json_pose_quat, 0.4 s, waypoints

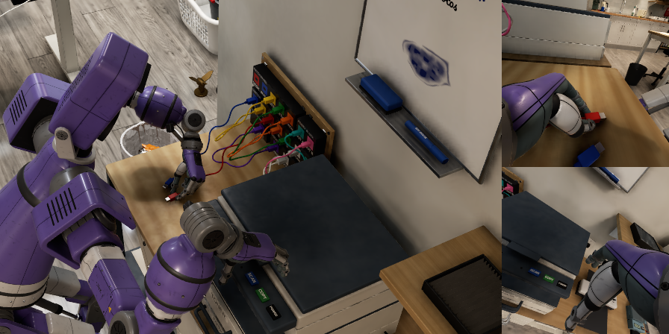R 340 -481 459, 0 0 -100, 100 0 0, 96, tips 15 -12 123, 21 106 124, 4 106 125, -13 107 122. L 390 160 13, -62 -18 -76, -28 96 0, 2, tips 17 -34 124, 17 -58 125, 6 -44 68, -10 -40 59. Base. Camera -61 -1308 1675, 30 64 -71, 92 -38 4
{"right": {"position": [0.340, -0.481, 0.459], "rotation": [0.001, -0.707, -0.707, 0.000], "gripper": 0.096, "thumb": [0.015, -0.012, 0.123], "index": [0.021, 0.106, 0.124], "middle": [0.004, 0.106, 0.125], "ring": [-0.013, 0.107, 0.122]}, "left": {"position": [0.390, 0.160, 0.013], "rotation": [0.340, 0.133, -0.930, 0.049], "gripper": 0.002, "thumb": [0.017, -0.034, 0.124], "index": [0.017, -0.058, 0.125], "middle": [0.006, -0.044, 0.068], "ring": [-0.010, -0.040, 0.059]}, "base": [0.000, 0.000, 0.000]}

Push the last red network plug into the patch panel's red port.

{"right": {"position": [0.341, -0.482, 0.458], "rotation": [0.000, -0.707, -0.707, 0.000]}, "left": {"position": [0.397, 0.163, 0.038], "rotation": [0.312, 0.173, -0.932, 0.059], "gripper": 0.000, "thumb": [0.018, -0.060, 0.113], "index": [0.020, -0.033, 0.113], "middle": [0.006, -0.044, 0.063], "ring": [-0.010, -0.041, 0.056]}, "base": [0.000, 0.000, -0.001]}
